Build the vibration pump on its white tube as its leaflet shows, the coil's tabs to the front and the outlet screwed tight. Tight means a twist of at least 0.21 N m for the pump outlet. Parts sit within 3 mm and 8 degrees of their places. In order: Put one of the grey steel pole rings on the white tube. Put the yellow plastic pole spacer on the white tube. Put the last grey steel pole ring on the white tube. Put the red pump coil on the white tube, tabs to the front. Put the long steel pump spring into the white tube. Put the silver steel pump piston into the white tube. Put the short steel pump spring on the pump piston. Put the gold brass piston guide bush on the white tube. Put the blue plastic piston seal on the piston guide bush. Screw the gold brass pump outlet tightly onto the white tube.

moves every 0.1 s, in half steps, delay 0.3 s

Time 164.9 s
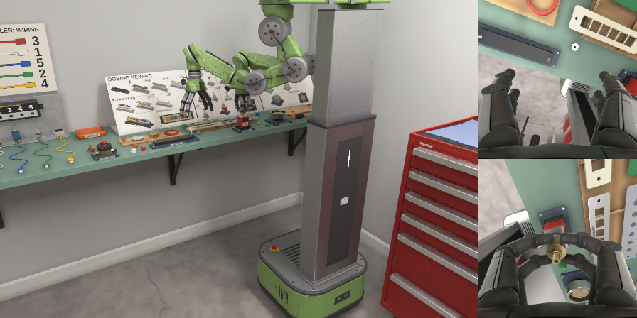C522 R504614692500600500472500596007t518488630i518511630m482511631r482488631e581555682 L452603656500600499567500574126t518574647i518426647m482426647r482574647e520567632

R502498501500574500500t500503499i500497499m500496498r500506497
R500498500499594502500i500496499m500495498r500507497
R500498500501604503500t500504498i500495498m500494497r500508496
R500498500502606501500
R500498500500606500500t500503498r500507496
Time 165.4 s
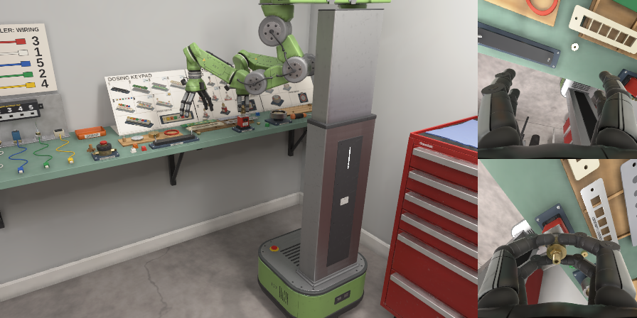C522 R504614692500600500513500599003t518490629i518508628m482509629r482489630e581558682 L452603656500600499567500574126t518574647i518426647m482426647r482574647e520567632

R500498500500606500500t500502499i500497499m500495498r500506497
R499498502500606500500t500501499i500498499m500496498r500504497
R499498502502606501500i500499500m500497499r500503498
R499498502502606501500t500500499m500498499
R499498502502606501500t500499500i500499500r500502499
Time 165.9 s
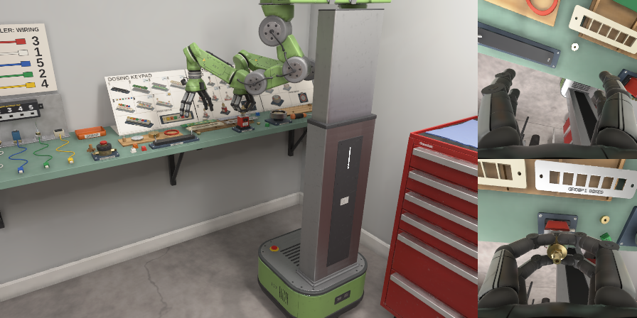C522 R505614692500600500590500543002t518490629i518508629m482509629r482490630e580563682 L452603656500600499567500574126t518574647i518426647m482426647r482574647e520567632

R501500503500608500500
R502500501499606502500t500501500m500496498
R502500501502606501500i500497499m500495498r500503498
R502500501500606500500i500497498
R502500501500608500500
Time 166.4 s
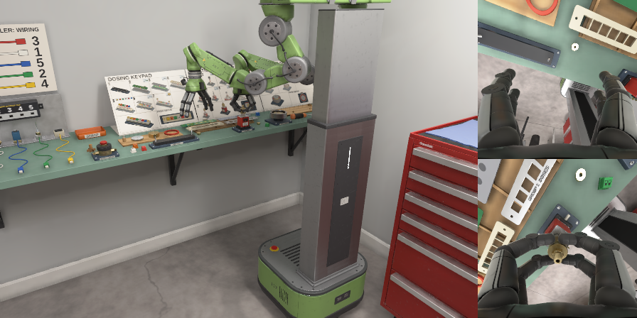C522 R504614692500600500590500456003t518490629i518509629m482511630r482490630e579567682 L452603655500600499567500574126t518574647i518426647m482426647r482574647e520567632

R499500502500608500500i500498499
R499500502500606500500m500496498
R499500502500606500500
R499500502500606500500
R499498502500606500500r500502499e496510500
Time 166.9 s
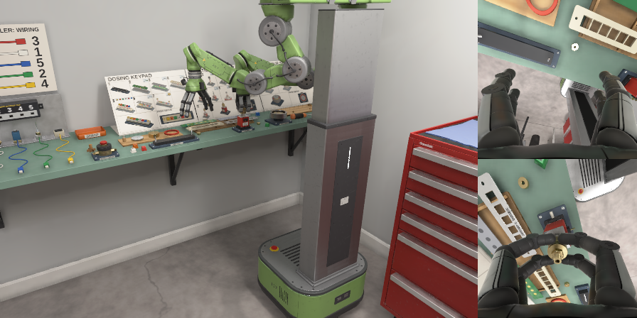C522 R505614692500600500501500400002t518491629i518509629m482510630r482490630e578573682 L452603655500600499567500574126t518574647i518426647m482426647r482574647e520567632

R501498503502606501500i500499500
R501498503502606501500m500497499e498504499
R501500503500606500500e497496501
R501500503499608502500e497498501
R501500503499606502500m500498499e497502501
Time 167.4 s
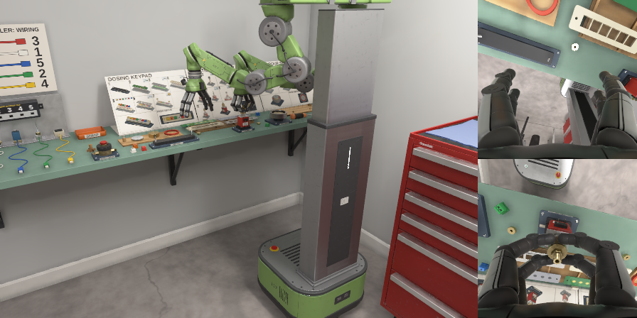C522 R504614692500600501416500445002t519490629i518508629m482510629r482490630e577576682 L452603655500600500567500574126t518574647i518426647m482426647r482574647e520567632

R501500503500606500500i500501500e498500499
R501500503500598500500r500502499
R502500501502584501500
R502498501502560501500
R502498501500528500500r500503499
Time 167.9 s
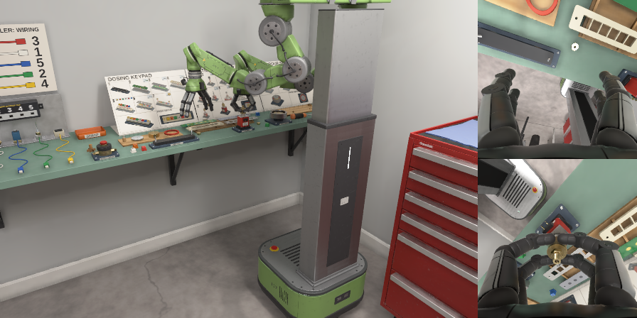C522 R504614692500600500408500540002t519490629i518508629m482509630r482489630e577576682 L452603655500600499567500574126t518574647i518426647m482426647r482574647e520566632

Rt500502500i500498500m500496499r500505499
hold
hold
Rt500501500i500499500m500498499r500502499
Rt500500499i500500499m500500499r500500499
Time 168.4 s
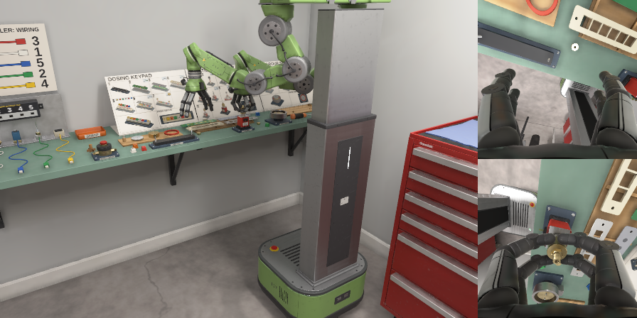C522 R504614692500600501428500570001t519490630i518508629m482509630r482490630e576577682 L452603655500600499567500574126t518574647i518426647m482426647r482574647e520566632

R502500501t500499499i500501499m500501499r500499499
Rt500498500i500502500m500502500r500498500
Rt500497500i500504500m500503500r500497500
Rt500496500i500504500m500504500r500497500
Rt500495500i500505500m500504500r500495500
Rt500496500i500503500m500503500r500497500
Rt500499500i500503500m500502500r500499500
Rt500500501i500502501m500502500
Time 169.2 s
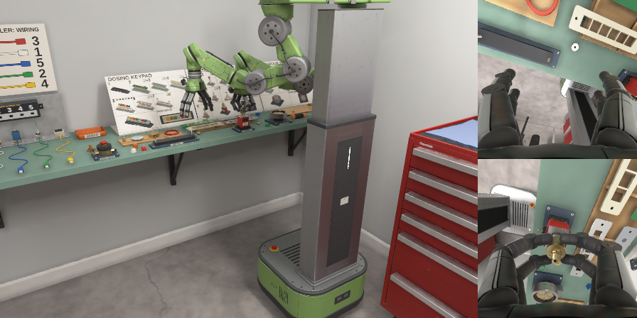C522 R504614692500600501428500570010t519485629i518512629m482513630r482485630e576577682 L452603656500600499567500574126t518574647i518426647m482426647r482574647e520566632

R503498499499484502500i500502501
R503500499500454500500m500501501r500500501
R503500499500426500500i500501501m500501501
R503498499500406500500i500501501
R504498500500396500500
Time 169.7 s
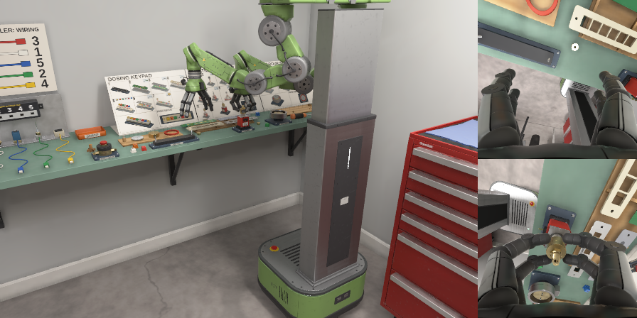C522 R504614692500600500422500562015t519484630i518515630m482516630r482484630e577577682 L452603656500600499567500574126t518574647i518426647m482426647r482574647e520566632

R503498499500394500500
R503500499500394500500
R503498499500394500500
R503500499500394500500
R503500499500394500500
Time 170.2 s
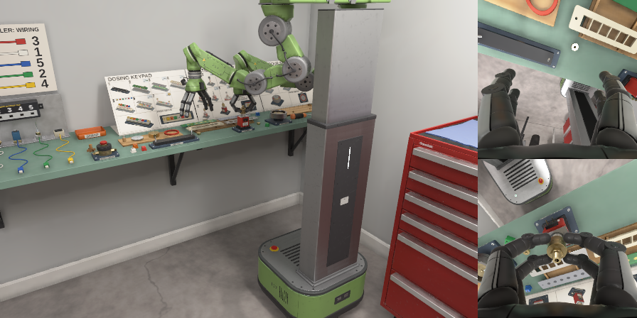C522 R504614692500600500403500476016t519484630i518516630m482516631r482484631e578574682 L452603656500600499567500574126t518574647i518426647m482426647r482574647e520566632

R503498499500394500500
R503498499500394500500
R503498499500394500500
R503498499500396500500
R503498499500396500500
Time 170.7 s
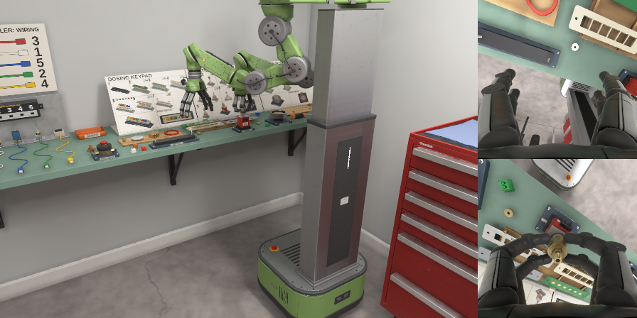C522 R504615692500600500468500405016t519484630i518516630m482516631r482484631e579570682 L452603656500600499567500574126t518574647i518426647m482426647r482574647e520566632

R503498499500394500500
R503500499502394501500
R503500499502394501500
R504498500500394500500
R503498499500394500500
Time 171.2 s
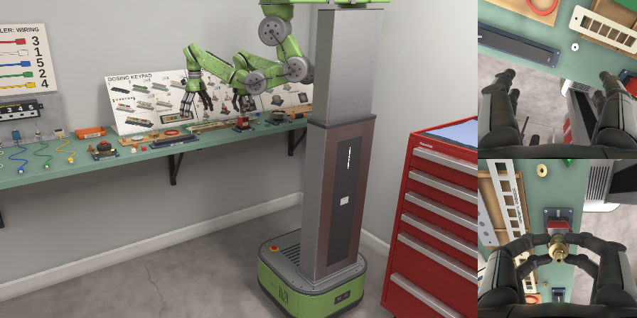C522 R504614692500600500570500428016t519484630i518516630m482516631r482484631e580565682 L452603656500600499567500574126t518574647i518426647m482426647r482574647e520566632

R503498499500394500500
R503498499500394500500
R503498499500394500500
R503500499500394500500
R503498499500394500500
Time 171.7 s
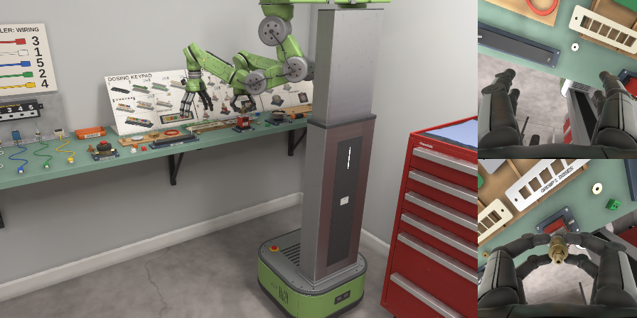C522 R504614692500600500599500510016t519484630i518516630m482516631r482484631e580562682 L452603656500600499567500574126t518574647i518426647m482426647r482574647e520566632

R503498499500394500500
R503498499500394500500
R503500499500394500500
R504498500500402500500e500500500
R503498499500416500500
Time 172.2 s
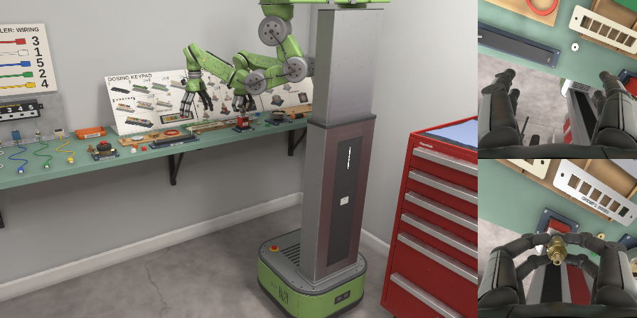C522 R504614692500600500545500589016t519484630i518516630m482516631r482484631e581557681 L452603656500600499567500574126t518574647i518426647m482426647r482574647e520566632

R503498499500442500500t500505500i500495500m500495500r500505500
R503498499500474500500
Ri500495500m500495500r500505500
Rt500500499i500498498m500498498r500503498
Rt500501498i500496497m500496497r500505496
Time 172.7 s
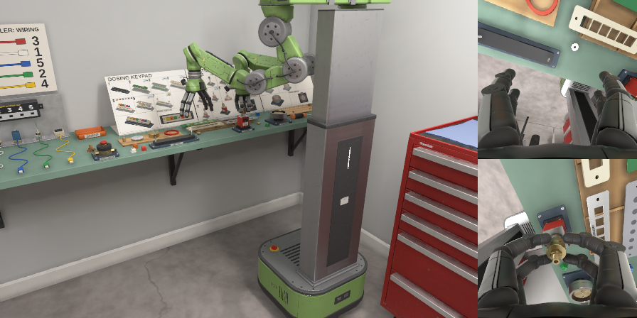C522 R504614692500600501473499596012t519486630i518514631m482514631r482486631e581555681 L452603656500600499567500574126t518574647i518426647m482426647r482574647e520567632

Rt500500499i500498498m500498498r500503497
R502498501500516500500t500502499i500497499m500497499r500504498
R502498501499546502500t500502500i500497499m500497499r500505498
R500498500499574502500t500503499i500497499m500496499r500506498
R500498500500594500500i500496498m500496498r500506497
R500498500502604501500t500504498i500495498m500495498r500506497
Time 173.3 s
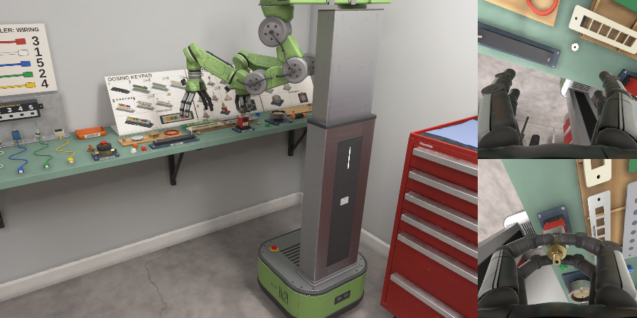C522 R504615692500600501477500597004t519489629i518509628m482510629r482489630e581556681 L452603656500600499567500574126t518574647i518426647m482426647r482574647e520567632

R500498500502606501500
R500498500500608500500t500504499i500494498m500494498r500507497
R499498502500608500500i500495498m500496498r500506497
R499498502502608501500t500502500i500496499m500497499r500505498
R499498502502606501500i500497499m500498499r500503498
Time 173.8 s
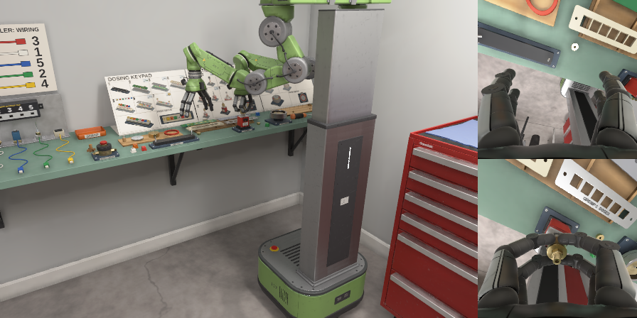C522 R505615692500600500558500581002t519490629i518509629m482508629r482491630e581560681 L452603655500600499567500574126t518574647i518426647m482426647r482574647e520567632

R501498503500606500500t500501500i500498500m500499500r500502499
R501498503500608500500t500500499i500499500m500499500r500501499
R501500503502608501500m500499500
R502500501502608501500t500499500i500499500m500499500r500500499
R502500501499606502500m500499500r500499500
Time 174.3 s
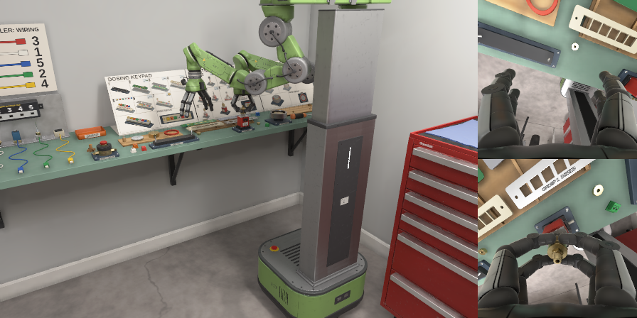C522 R504615692500600500600500495002t519491630i518509629m482509629r482491630e580565682 L452603655500600500567500574126t518574647i518426647m482426647r482574647e520567632

R502500501499606502500
R502500501500608500500e495508502
R502500501500608500500i500500501m500499500
R500500500500608500500
R500500500500608500500
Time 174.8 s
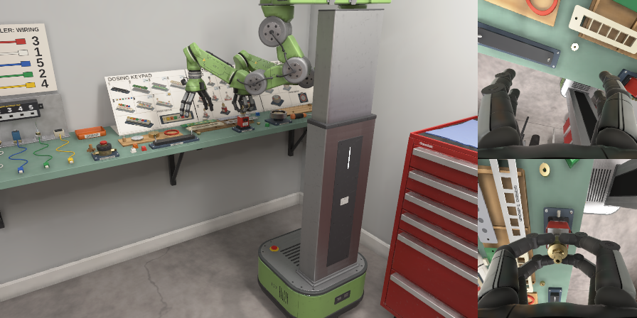C522 R504615692500600500540501409004t519490630i518510630m482510630r482491630e579571682 L452603656500600499567500574126t518574647i518426647m482426647r482574647e520567632

R501500503500606500500m500500501
R501500503500606500500m500501500
R501500503500608500500m500500499
R501500503502608501500m500500499e496508500
R501500503502606501500e498500499
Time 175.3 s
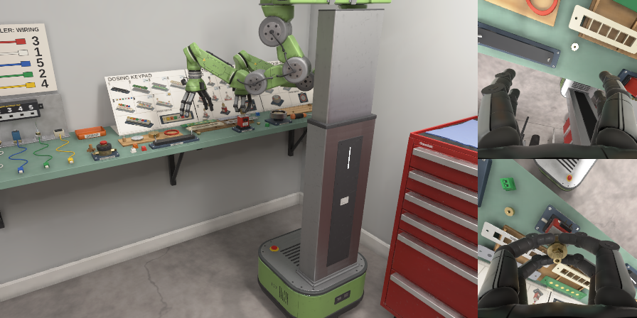C522 R504615692500600500445500417004t519490630i518510630m482510631r482490630e577575682 L452603655500600499567500574126t518574647i518426647m482426647r482574647e520567632

R501500503500606500500i500501500e498498499
R502500501499608502500e499502502
R502500501501608503500i500501500m500499500r500501500e498502499
R502500501500600500500t500501500i500499500r500502500
R502500501500584500500t500502499m500498499r500503499
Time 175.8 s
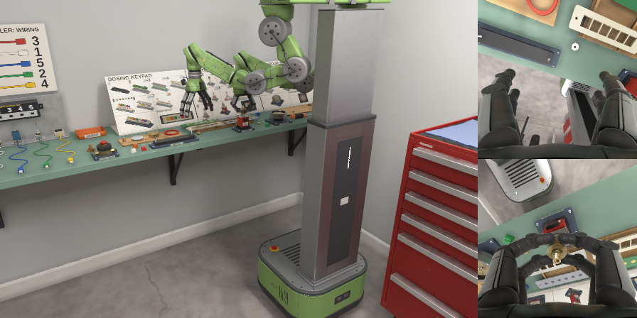C522 R504615692500600500400500491004t519489630i518509630m482510630r482490630e577576682 L452603655500600499567500574126t518574647i518426647m482426647r482574647e520567632

R502500501500558500500
R502500501500526500500m500499500r500502499
Rt500501500
Rr500501499
Ri500501500r500501500
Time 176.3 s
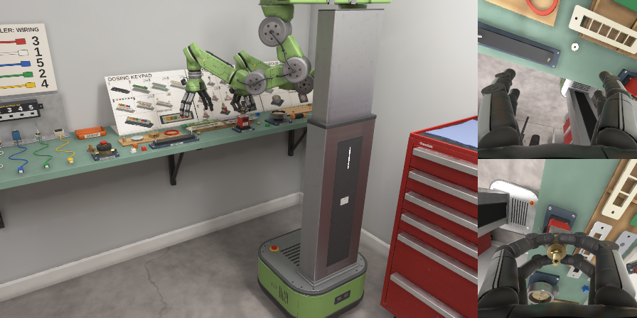C522 R504615692500600500426500567003t519489630i518509630m482509630r482490630e577577682 L452603655500600499567500574126t518574647i518426647m482426647r482574647e520567632

hold
Rt500500499i500499500m500501500r500501500
R503500499500500500500t500499500i500501500r500499500
Rt500498500i500502500m500502500r500498500
Rt500497500i500503500m500503500r500497500
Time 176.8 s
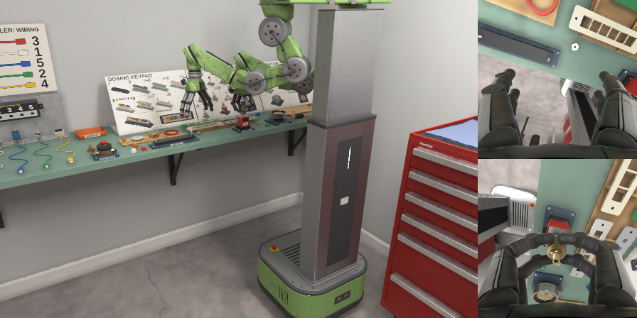C522 R504615692500600500428500570004t519489631i518509630m482509630r482490631e576577682 L452603655500600499567500574126t518574647i518426647m482426647r482574647e520567632

Rt500497500i500504500m500504500r500497500
R503498499t500495500i500507500m500505500r500494500
Rt500497500r500494500
Rt500499500i500503501
Ri500501501m500501501r500499500
R503498499500482500500
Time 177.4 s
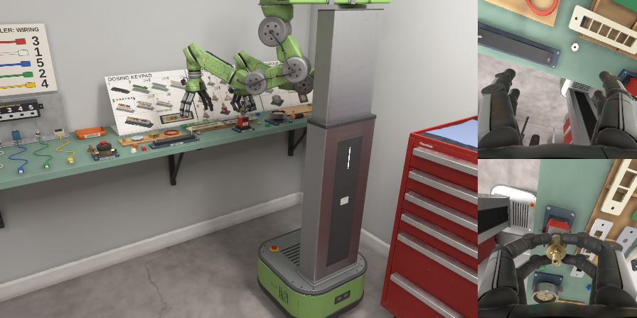C522 R504615692500600500428500570012t519485630i518513630m482514630r482486630e577577682 L452603656500600499567500574126t518574647i518426647m482426647r482574647e520567632

R503498499500454500500
R503500499500426500500
R503500499500406500500
R503498499500396500500
R503498499500394500500
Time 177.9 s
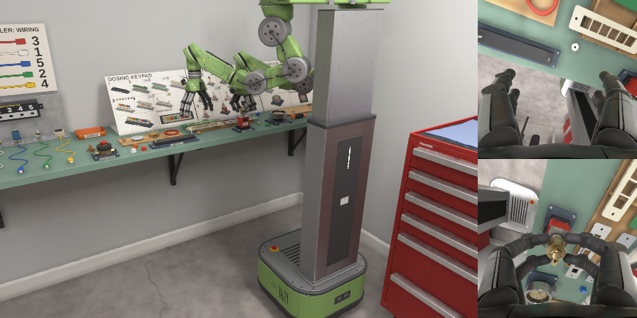C522 R504615692500600500414500551017t519484630i518517631m482516631r482483630e577576682 L452603656500600499567500574126t518574647i518426647m482426647r482574647e520567632

R503500499500394500500
R503498499500394500500
R503498499500394500500
R503498499500394500500
R503498499500394500500
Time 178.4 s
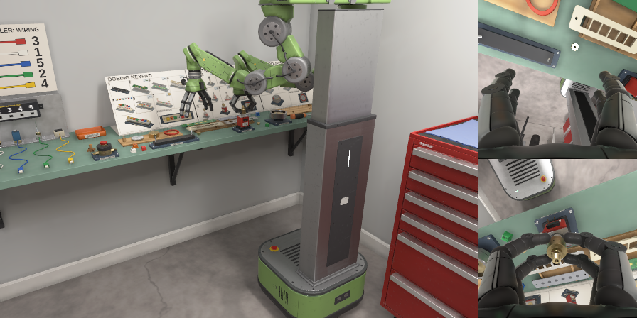C522 R504615692500600501406500467017t519484630i518517631m482516631r482483630e578573682 L452603656500600499567500574126t518574647i518426647m482426647r482574647e520567632

R504500500500396500500
R503498499500394500500
R503498499500394500500
R503500499500394500500
R503500499500394500500
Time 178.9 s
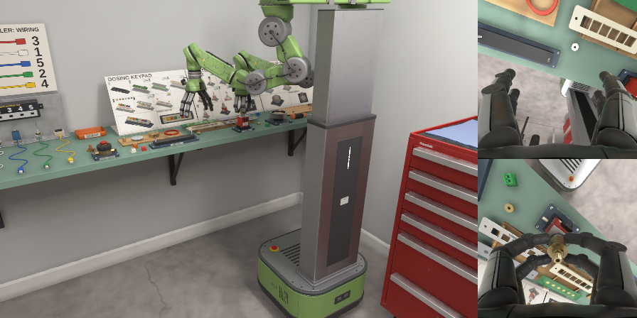C522 R504615692500600500487500401017t519484630i518517631m482516631r482483630e579569682 L452603656500600499567500574126t518574647i518426647m482426647r482574647e520567632

R503498499500394500500
R503498499500394500500
R503498499500394500500
R503498499500394500500
R503498499502394501500
